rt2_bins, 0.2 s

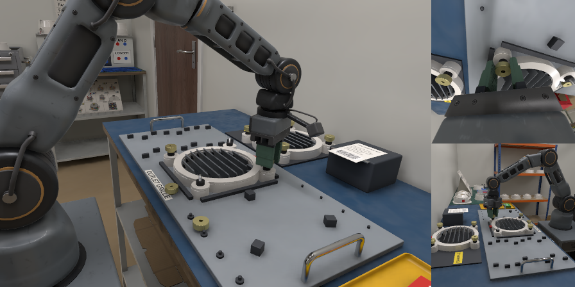R 535 14 864, -1 0 -100, -88 -47 1, 27. Base. Camera 132 -475 1129, 45 82 -35, 88 -47 3

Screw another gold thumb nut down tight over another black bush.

0 128 128 129 127 128 45 254 128 128 128
